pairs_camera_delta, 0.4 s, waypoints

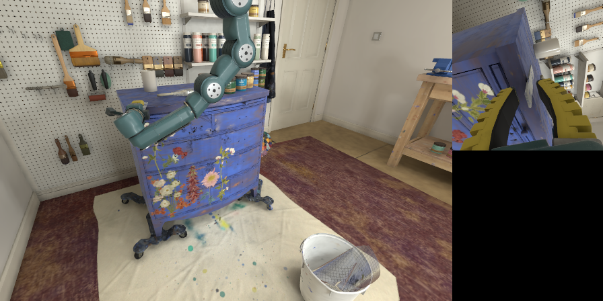R -359 -174 875, -20 -38 90, -1 -92 -39, 31. Base. Camera 1119, 1 -88 -47

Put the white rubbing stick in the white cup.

position x=-2 y=-5 z=+9 rotation rx=-0.3 ry=-0.1 rz=+0.0 grip=-1 | base forward=+0 left=+0 turn_left=+0.0
